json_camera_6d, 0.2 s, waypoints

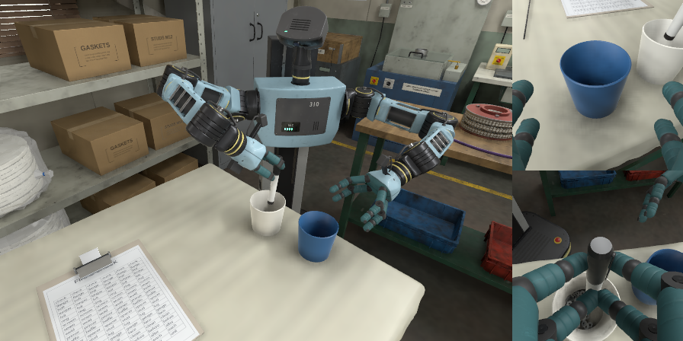R 42 -1 731, 62 40 67, 59 33 -74, 11, tips 18 -13 130, 19 14 130, -19 5 130, -19 -5 130. L 235 91 730, -83 55 -8, -40 -50 77, 104, tips 19 60 131, 19 -60 131, -19 -60 131, -19 60 132. Camera 1355, 2 -84 -54
{"right": {"position": [0.042, -0.001, 0.731], "rotation": [0.520, -0.854, 0.031, 0.586, 0.330, -0.740], "gripper": 0.011, "thumb": [0.018, -0.013, 0.130], "index": [0.019, 0.014, 0.130], "middle": [-0.019, 0.005, 0.130], "ring": [-0.019, -0.005, 0.130]}, "left": {"position": [0.235, 0.091, 0.730], "rotation": [-0.384, -0.670, -0.635, -0.402, -0.498, 0.769], "gripper": 0.104, "thumb": [0.019, 0.060, 0.131], "index": [0.019, -0.060, 0.131], "middle": [-0.019, -0.060, 0.131], "ring": [-0.019, 0.060, 0.132]}}

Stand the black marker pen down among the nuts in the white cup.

{"right": {"position": [0.042, 0.032, 0.754], "rotation": [0.535, -0.843, 0.050, 0.589, 0.330, -0.738], "gripper": 0.000, "thumb": [0.018, 0.008, 0.119], "index": [0.019, -0.018, 0.110], "middle": [-0.019, -0.027, 0.106], "ring": [-0.019, 0.027, 0.106]}, "left": {"position": [0.235, 0.091, 0.730], "rotation": [-0.385, -0.670, -0.635, -0.402, -0.497, 0.769], "gripper": 0.104, "thumb": [0.019, 0.061, 0.131], "index": [0.019, -0.061, 0.132], "middle": [-0.019, -0.060, 0.131], "ring": [-0.019, 0.060, 0.131]}}
